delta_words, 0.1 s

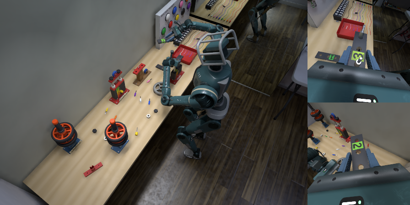R 104 1142 1490, -81 55 -20, -24 -1 97, 44. L 189 1298 1393, 45 53 71, 84 1 -54, 44. Base. Camera 1521, -1 81 59, 100 1 0

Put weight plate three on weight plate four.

R right 1 up 1 tipaway 0 close 10 L down 38 tipaway 0 close 10 B500500500
